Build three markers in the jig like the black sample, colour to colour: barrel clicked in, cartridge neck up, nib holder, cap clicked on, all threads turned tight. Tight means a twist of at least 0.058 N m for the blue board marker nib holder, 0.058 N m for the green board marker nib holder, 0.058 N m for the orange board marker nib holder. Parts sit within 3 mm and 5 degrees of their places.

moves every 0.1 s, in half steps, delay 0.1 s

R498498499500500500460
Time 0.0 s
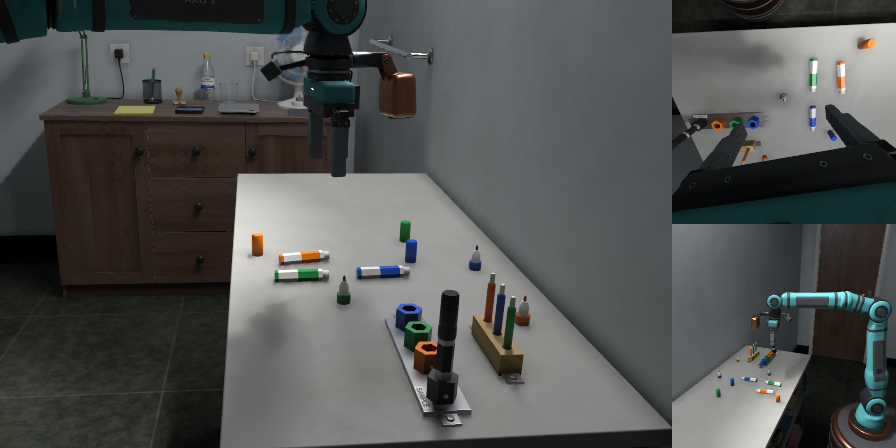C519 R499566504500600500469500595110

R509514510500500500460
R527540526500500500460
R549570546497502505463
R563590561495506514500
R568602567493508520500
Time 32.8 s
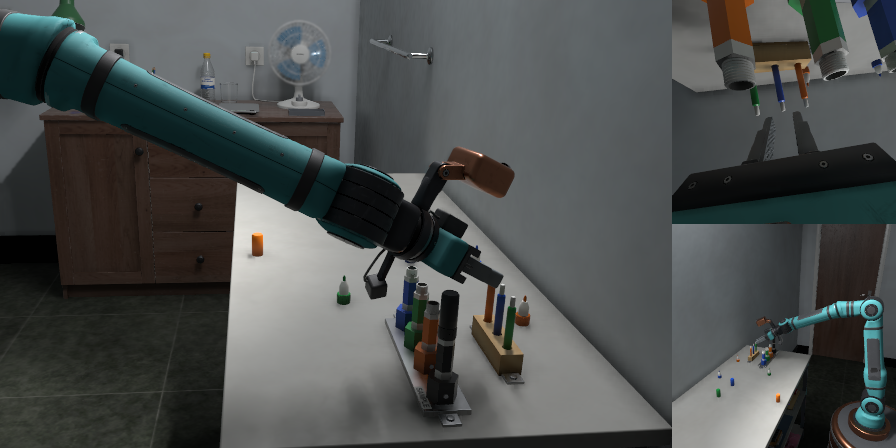C519 R556592463578551537457500590026

hold
hold
R512504507
R524512513
R531518517
R529516515
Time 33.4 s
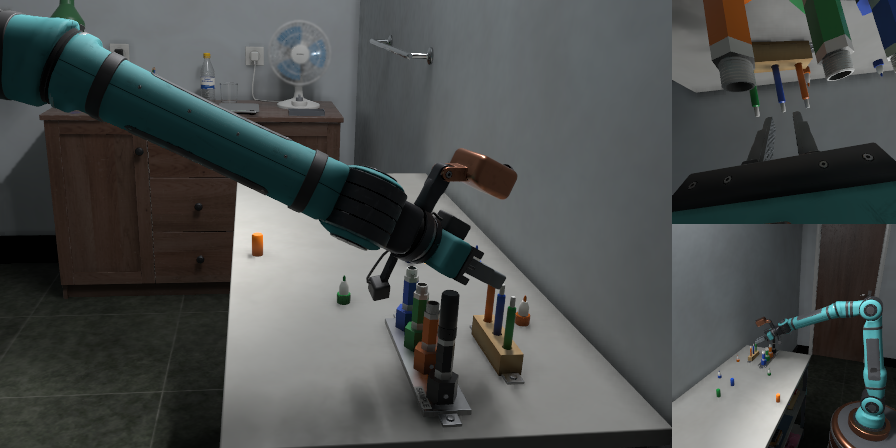C519 R558593464578551537457500590026

R519512512
R513508509
hold
hold
hold
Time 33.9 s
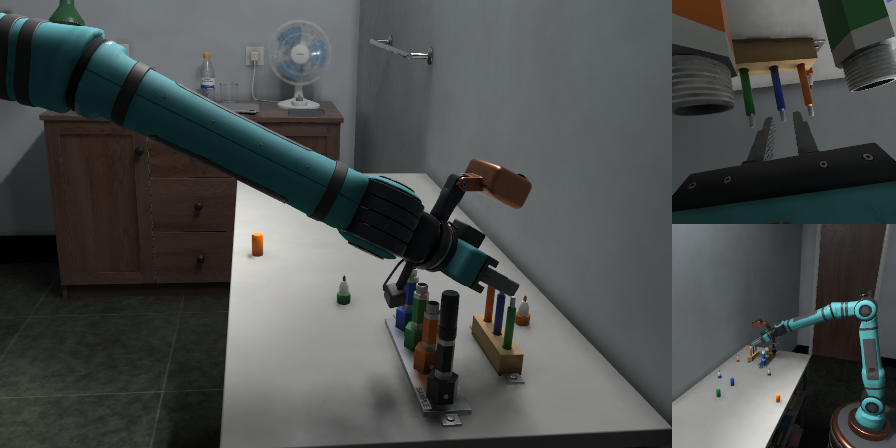C519 R562596466578551537457500590026

R498498500500500500474
hold
hold
R498496500
hold
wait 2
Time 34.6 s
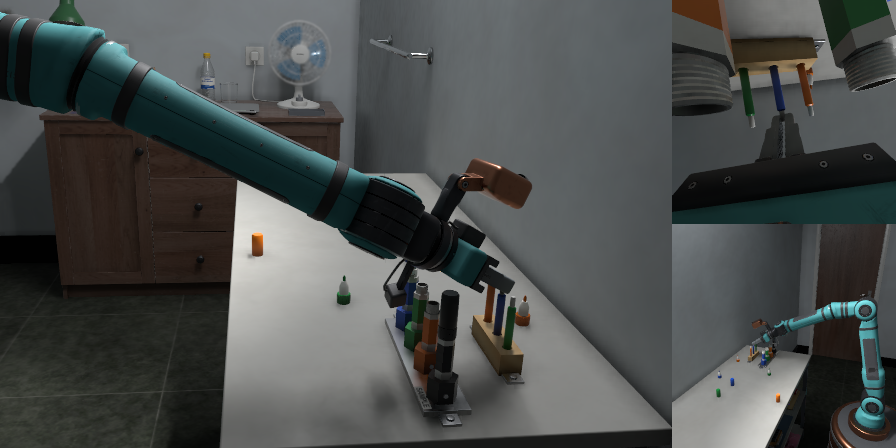C519 R562596466578551537457500590005

hold
R498460500
R495422503
R474390513500496500500
R449384525500492500500
R418392541500484500500
R394406553500476498500
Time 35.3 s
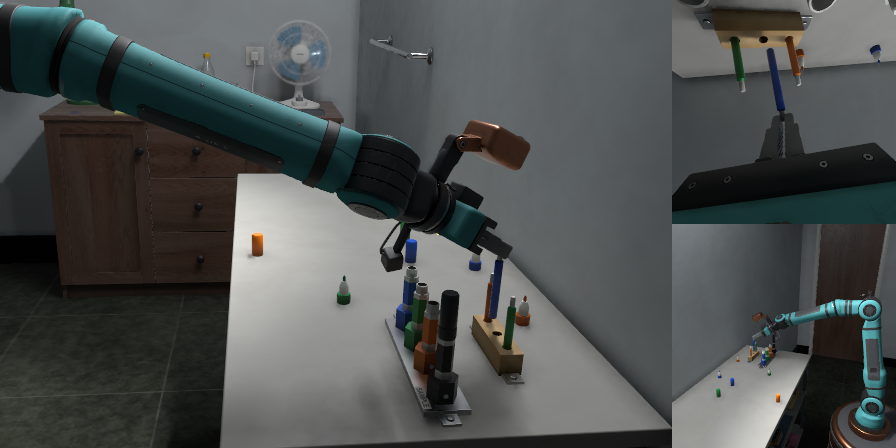C519 R559581468577551538455500589005

R381426559500472498500
R383448558500472500500
R407480548
R437510535500488502500
R468518518
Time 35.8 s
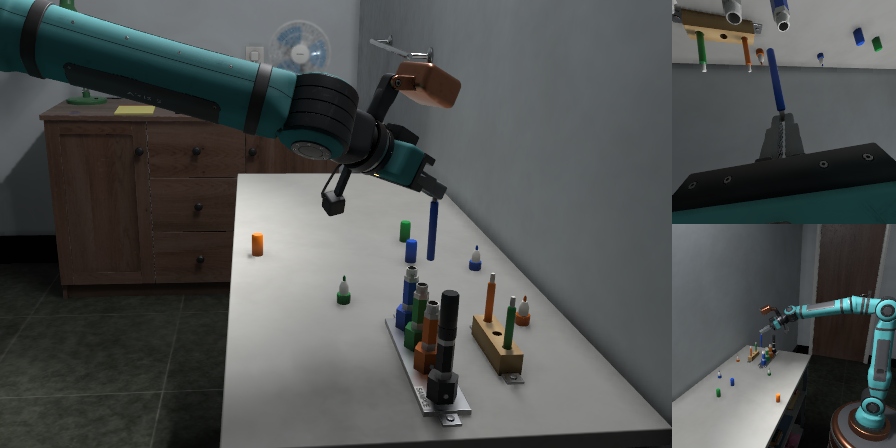C519 R535567480569551551440501580005

R485512508
hold
hold
hold
R498502500
R498506500
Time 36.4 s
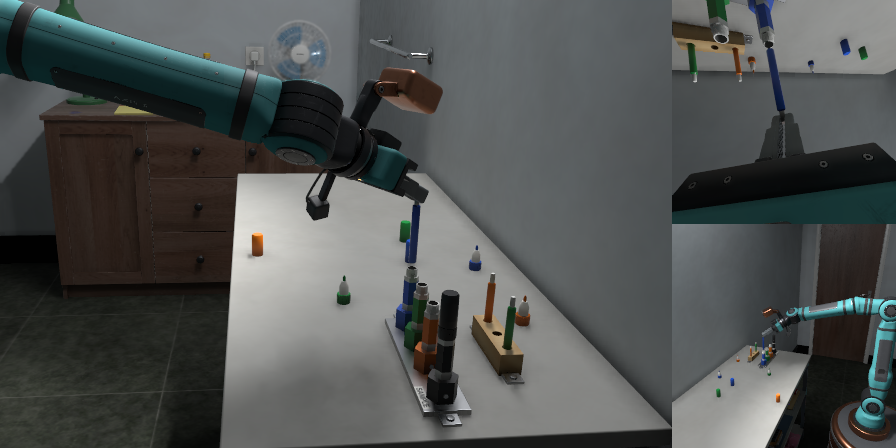C519 R532569481568551552439500579005

R496514501
R496516501
R498512500
R498506500
hold
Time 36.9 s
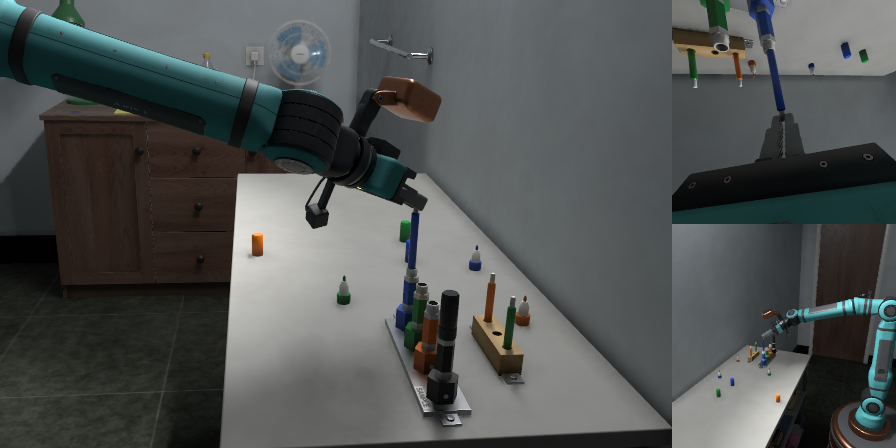C519 R532572482568551552439500579005

hold
hold
R498516499
R498538500498500500500
R500564500
R502584501497500505500
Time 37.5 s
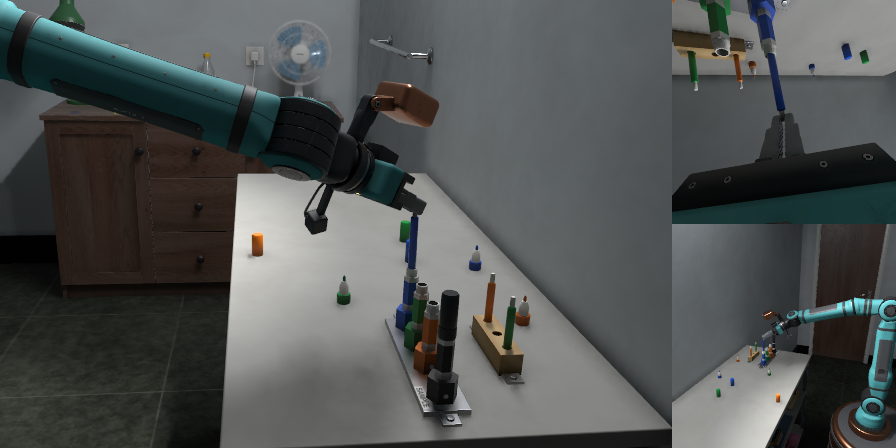C519 R532575481569550552439501579005

R502590501
R500586502497500505500
R501578504
R501566504497500505500
R500552502497500505500
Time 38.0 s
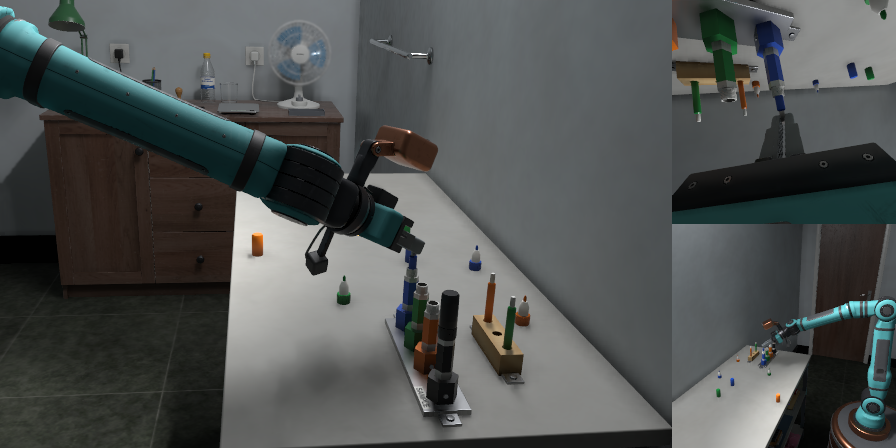C519 R533590482568551552439501579005

R500538502
R500526502
hold
R498510500499500502500
R498502500500500500500
R496498499
R496494499
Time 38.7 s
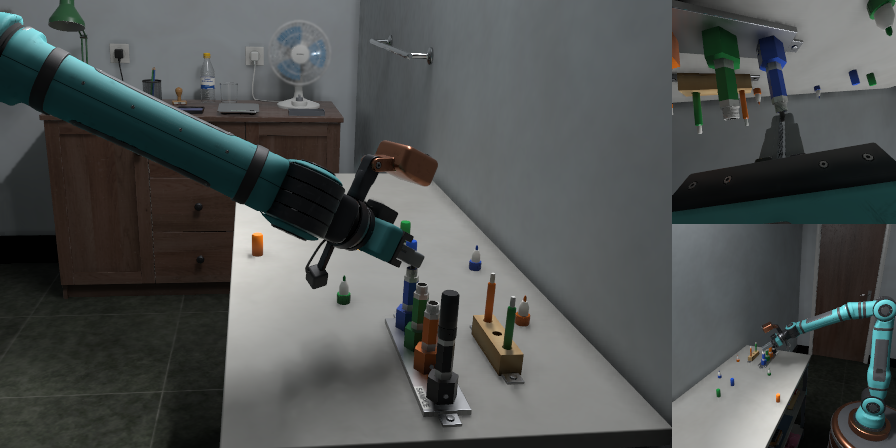C519 R533594482568552552439501579005

hold
R496492499
hold
hold
R496492499501500498515
hold
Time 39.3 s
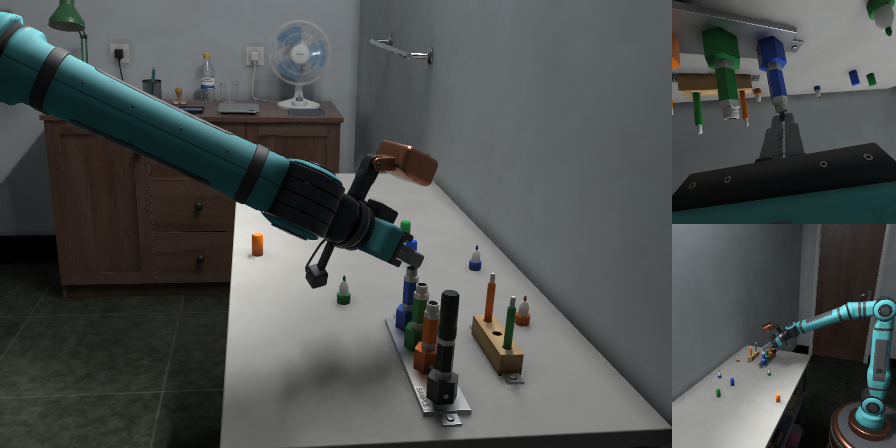C519 R533594482568552552439501579013

hold
R498500500
hold
hold
hold
R510468483499500502500
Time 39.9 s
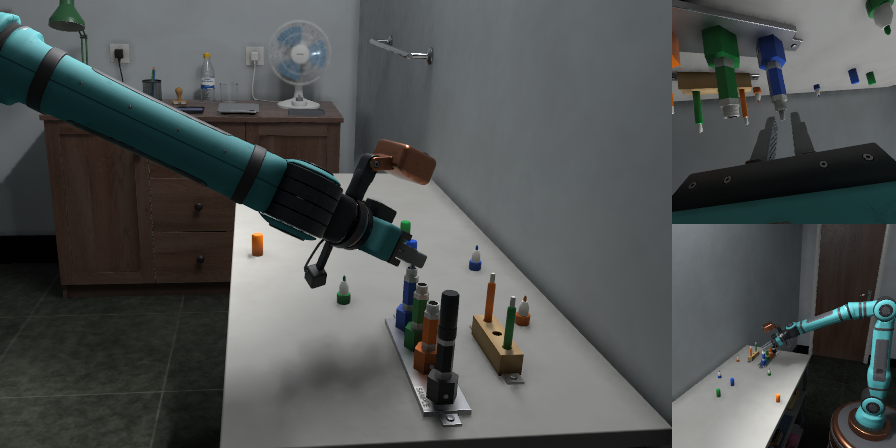C519 R532593482569551552439501579020

R526444463499504502506
R559444430494516510500
R585468402491528515500
R600500390488536519500
R598520391488536519500
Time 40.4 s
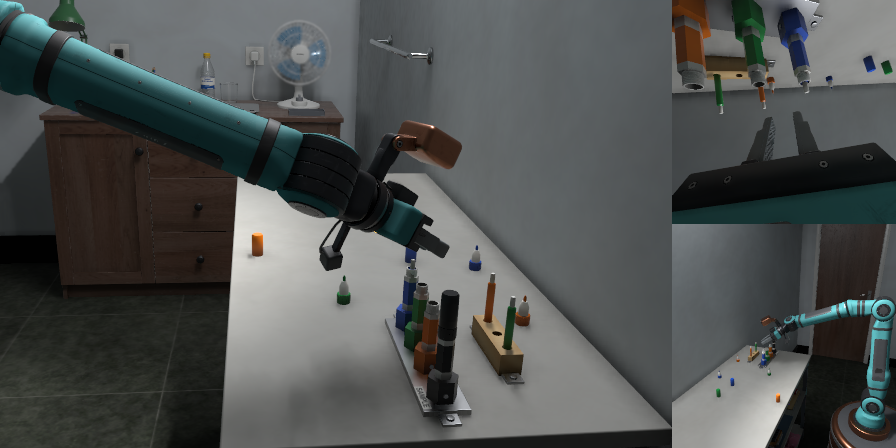C519 R540586472569556546445500584026

R581526412491528515500
R562524435494518508500
R534514465
R515506484
hold
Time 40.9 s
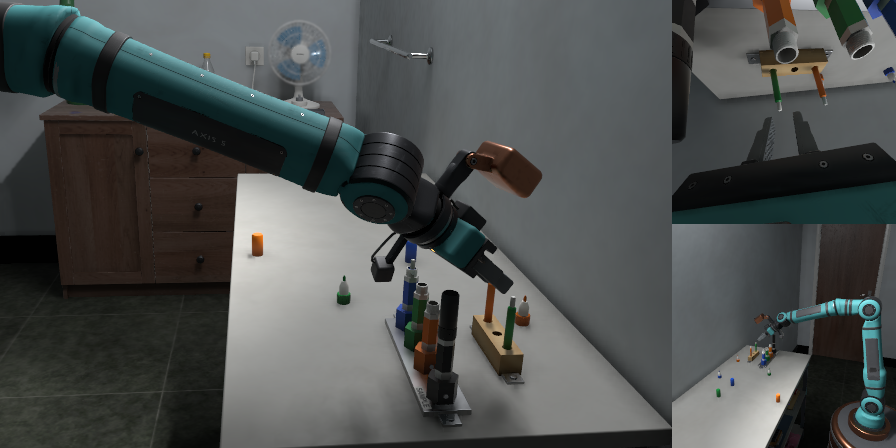C519 R557591454570565530461500592026

R498498500500500500500
hold
hold
R510508506
R521516511
R528524514
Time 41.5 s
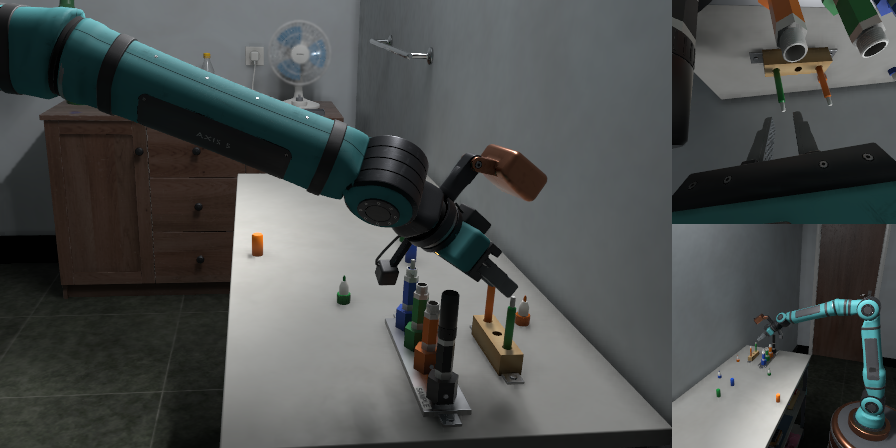C519 R559592454570565529461500592026

R526522512
R517514510
R512510507
hold
hold
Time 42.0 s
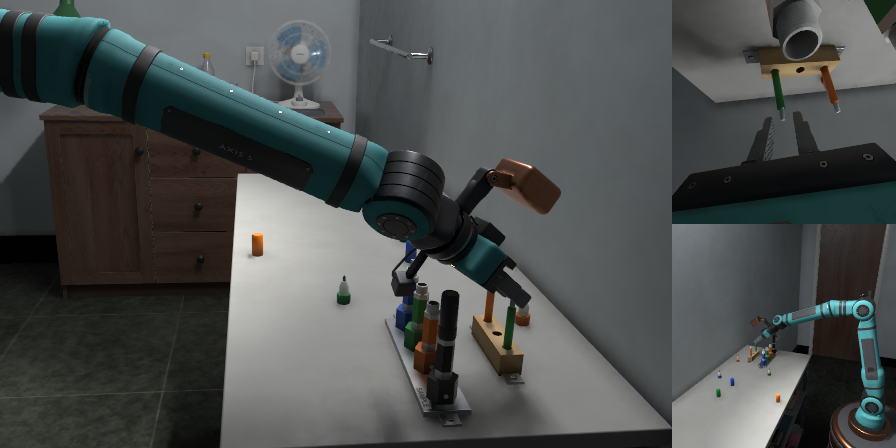C519 R564596456570565529461500592026

hold
R498496500500500500474
hold
hold
hold
